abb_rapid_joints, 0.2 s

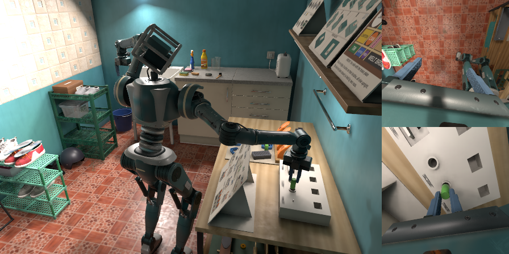R joints 103 128 -102 68 -96 86 -56, 18 -749 129, 1 1 -100, -5 -100 -1, 20. L joints 147 -10 110 101 35 79 106, 314 475 411, 0 0 -100, 0 -100 0, 110. Torso joints 391. Base. Camera -1070 -838 870, 79 45 -43, 49 -87 -3
T_ROB_R: MoveAbsJ [103.3,128.5,-101.8,68.4,-96.4,85.7,-56.0], vmax, fine, tool0;
T_ROB_R: g_MoveTo 20.5;
T_ROB_L: MoveAbsJ [147.3,-10.5,109.6,101.1,34.8,78.7,105.7], vmax, fine, tool0;
T_ROB_L: g_MoveTo 110.0;
Set_torso [391.0];
Set_base [0.0,0.0,0.0];

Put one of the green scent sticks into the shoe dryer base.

T_ROB_R: MoveAbsJ [103.7,128.3,-102.8,67.9,-96.4,85.0,-56.2], vmax, fine, tool0;
T_ROB_R: g_MoveTo 0.2;
Set_base [-0.1,0.0,0.0];
